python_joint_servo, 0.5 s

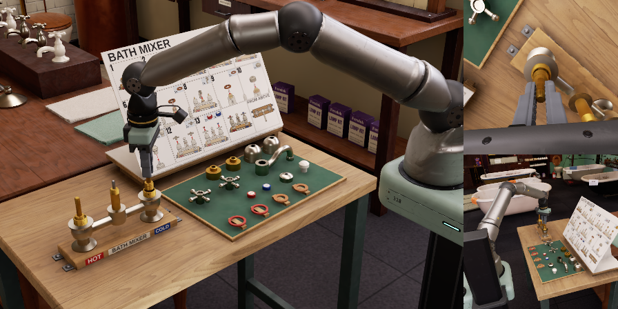R joints 30 55 -23 66 21 63 -9, 531 -439 970, 0 0 -100, 70 71 0, 10. Torso joints 583. Base. Camera 1186 677 1680, -56 -69 -47, -77 64 -1
arm.servo_j([0.516, 0.955, -0.407, 1.154, 0.373, 1.103, -0.153])
arm.gripper.move(0.010)
torso.move(0.583)
base.move(0.000, 0.000, 0.000)

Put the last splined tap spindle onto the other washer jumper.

arm.servo_j([0.519, 0.971, -0.401, 1.160, 0.377, 1.080, -0.156])
arm.gripper.move(0.000)
